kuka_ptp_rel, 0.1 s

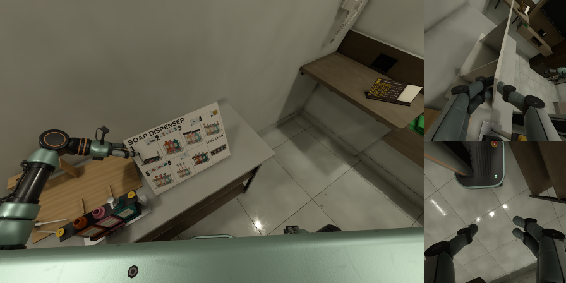R joints -58 31 134 17 -73 22, 129 -303 853, 0 0 -100, 100 0 0, 60, tips 0 -39 145, 12 38 146, -12 38 146. L joints 2 44 93 95 -81 52, 469 290 1011, 18 -77 -61, -67 -55 50, 0, tips 0 9 145, 12 -5 146, -12 -7 146. Torso joints 830. Base. Camera 122 -3 1580, 56 -3 -83, -5 -100 0

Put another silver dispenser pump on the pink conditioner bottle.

R: GRIP(60.1)
L: PTP_REL {A1 -0.23, A2 0.19, A3 0.27, A4 0.11, A5 0.33, A6 0.21}
